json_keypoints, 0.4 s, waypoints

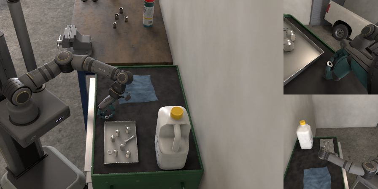R 411 222 -2, 27 -18 -95, -55 -84 0, 8, tips 15 23 91, 15 51 92, 5 36 62. Camera 1107 -408 1099, -44 56 -71, 76 65 4
{"arm": {"points": [378.7, 244.2, 111.7, 419.0, 234.2, -1.8, 403.6, 210.6, -1.7], "thumb": [14.8, 22.9, 90.9], "index": [15.4, 50.9, 92.2], "middle": [5.2, 36.3, 62.5]}}

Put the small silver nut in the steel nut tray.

{"arm": {"points": [379.0, 244.3, 119.1, 418.0, 232.6, 5.6, 405.2, 212.7, 5.7], "thumb": [14.7, 26.3, 89.6], "index": [15.8, 46.6, 90.2], "middle": [5.2, 36.3, 60.5]}}
